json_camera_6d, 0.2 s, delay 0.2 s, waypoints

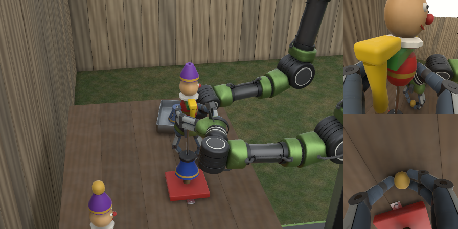R 62 145 1627, 7 87 49, 99 -2 -11, 21, tips 0 -19 146, 12 19 147, -12 19 147. L 53 -15 1349, -51 -44 74, 86 -26 44, 48, tips 0 33 145, 12 -32 146, -12 -32 147. Base. Camera 991, 0 -85 -52
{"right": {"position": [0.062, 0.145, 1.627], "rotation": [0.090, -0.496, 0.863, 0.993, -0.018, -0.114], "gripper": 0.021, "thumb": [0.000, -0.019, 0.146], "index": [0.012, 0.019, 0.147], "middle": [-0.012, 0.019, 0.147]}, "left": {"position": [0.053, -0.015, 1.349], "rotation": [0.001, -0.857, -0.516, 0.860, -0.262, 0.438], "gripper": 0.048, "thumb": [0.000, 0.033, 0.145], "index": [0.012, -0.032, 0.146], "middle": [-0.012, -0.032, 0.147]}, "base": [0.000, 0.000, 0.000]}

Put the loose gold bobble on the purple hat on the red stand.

{"right": {"position": [0.062, 0.140, 1.624], "rotation": [0.082, -0.497, 0.864, 0.993, -0.028, -0.110], "gripper": 0.004, "thumb": [0.000, -0.006, 0.140], "index": [0.012, 0.010, 0.144], "middle": [-0.012, 0.009, 0.143]}, "left": {"position": [0.053, 0.048, 1.388], "rotation": [0.001, -0.853, -0.521, 0.860, -0.265, 0.436], "gripper": 0.032, "thumb": [0.000, 0.014, 0.141], "index": [0.012, -0.017, 0.143], "middle": [-0.012, -0.017, 0.143]}, "base": [0.000, 0.000, 0.000]}
